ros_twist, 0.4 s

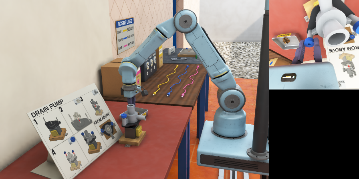R 516 104 153, 1 0 -100, 15 99 0, 24. Base. Camera 51 1283 643, 33 -89 -30, -94 -33 -5

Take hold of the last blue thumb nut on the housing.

twist: {linear: {x: 0.023, y: -0.015, z: 0.000}, angular: {x: 0.02, y: 0.01, z: -2.21}}
gripper: {position: 0.000}
cmd_vel: {linear: {x: 0.000, y: 0.000}, angular: {z: 0.000}}
